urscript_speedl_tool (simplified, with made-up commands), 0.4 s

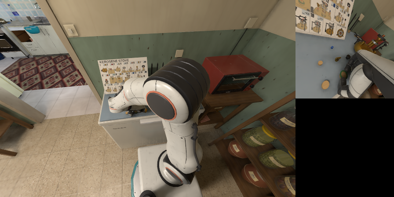R -91 689 437, 1 100 0, 67 -1 75, 15, tips 25 40 154, 25 90 156, 9 62 95, -14 58 85, -31 58 77. Base. Head -8 50. Camera 708, 0 77 64, 100 0 0

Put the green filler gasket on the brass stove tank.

speedl(in_tool([-0.028, 0.045, -0.101, 0.00, 0.00, 0.00]), a=5)
rq_move(255)
set_thumb([0.000, 0.000, 0.000])
set_index([0.000, 0.000, 0.000])
set_middle([0.000, 0.004, -0.006])
set_ring([-0.001, 0.004, -0.006])
set_little([-0.001, 0.002, -0.006])
set_base([0.000, 0.000, 0.000])
set_head([0.00, 0.00])
